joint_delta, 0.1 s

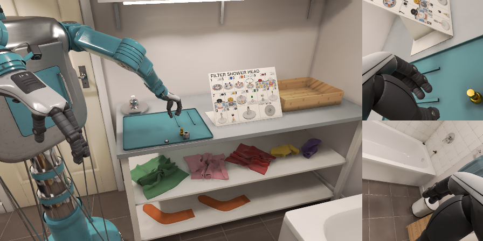R joints 66 32 -34 107 43 -109 39, 524 -216 1229, 0 0 -100, 100 0 0, 96, tips 15 -12 123, 21 106 124, 4 106 125. L joints 87 -7 132 110 -18 -32 -77, 322 530 910, 0 1 -100, -29 -96 -1, 24, tips 15 -27 124, 24 -66 125, 7 -66 125. Torso joints 430. Base. Camera 898 -427 1465, -43 77 -47, 88 48 -3

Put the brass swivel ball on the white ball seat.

R499500500501500500500500 L517519558412552588419499t500500500i500500500m500500500 B500500500
